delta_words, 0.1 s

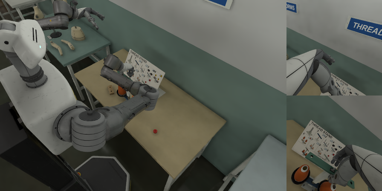R -119 880 912, 0 100 0, 74 0 67, 36, tips 14 24 134, 26 76 136, 7 77 135, -11 43 71. L -277 561 1080, 76 64 -7, -9 0 -100, 101, tips 9 10 133, 25 -108 136, 7 -106 135, -11 -44 71. Base. Camera 1192, 0 77 64, 100 0 0

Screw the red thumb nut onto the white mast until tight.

R right 0t500499500i500500500m500500500r500500500 L right 0 open 3t500501500i500496498m500493501r500500500 B500500500
